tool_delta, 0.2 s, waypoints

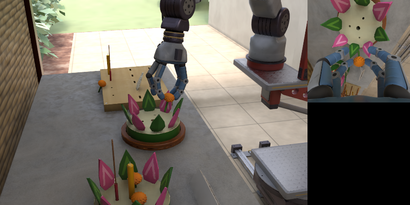R 30 398 913, -14 97 -20, 91 20 37, 44, tips 18 -30 146, 18 30 146, -18 22 149, -18 -21 149. Base. Camera 1379, -1 43 90, 100 2 0

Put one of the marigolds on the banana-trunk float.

R529491522487491520501t500501500i500500500m500494499r500505499 B500499500
